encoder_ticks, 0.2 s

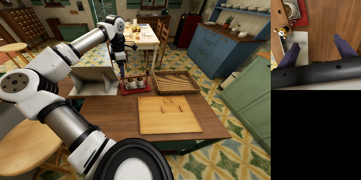R joints -60 110 74 98 68 102 33, 713 62 295, 0 0 -100, -97 -24 0, 80. Torso joints 617. Base. Camera 250 -3 609, 68 -3 -73, -4 -100 0
1361,3296,2888,3161,2816,3213,2425,80,617,0,0,2048

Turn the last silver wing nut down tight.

done
